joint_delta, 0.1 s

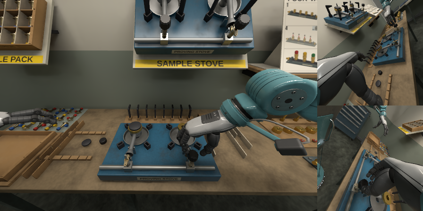R joints 113 55 -79 130 104 -63 3, 401 -105 162, 0 0 -100, 26 96 0, 30, tips 16 24 125, 21 69 126, 4 70 126. L joints 123 105 -88 117 124 -66 -35, 410 384 186, 18 -19 -96, -65 72 -26, 96, tips 16 36 106, 21 -130 107, 4 -130 108. Torso joints 186. Base. Head 0 33. Camera 212 0 438, 84 0 -54, 0 -100 0

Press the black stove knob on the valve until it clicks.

R501497501497502499500489t500506500i500492500m500494500 Lt499500501i500500500m500500500 B500500500 E499500
